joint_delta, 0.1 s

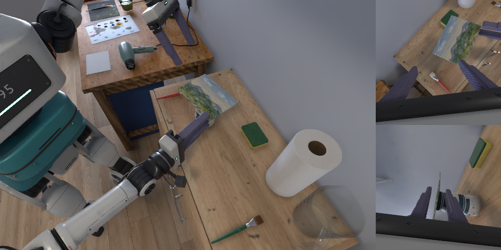R joints 72 7 -101 76 -104 -17 -91, 523 254 155, 30 95 0, 1 0 -100, 35. L joints 51 114 -31 129 102 -72 30, 371 430 251, 48 3 -88, 7 -100 0, 108. Torso joints 322. Camera 642 -98 673, -25 50 -83, 91 42 -2

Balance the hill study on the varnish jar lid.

R505573493571490492501500
